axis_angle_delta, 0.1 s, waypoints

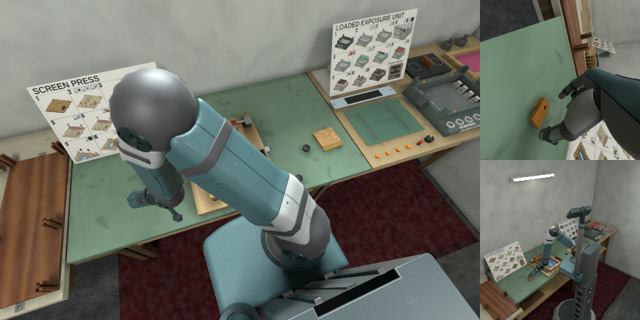R 382 348 31, 55 -5 -84, 9 100 0, 44, tips 16 6 125, 15 87 126, 6 43 74. Base. Camera 2 149 766, 47 -18 -87, -35 -94 0

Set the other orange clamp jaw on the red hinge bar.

position: 0.8 0.2 -3.0; rotation: 0.22 0.66 -0.72 1.0; gripper: 4.5; thumb: 0.0 0.0 0.0; index: 0.0 0.0 0.0; middle: 0.0 0.0 -0.1
base: -0.1 0.0 0.0
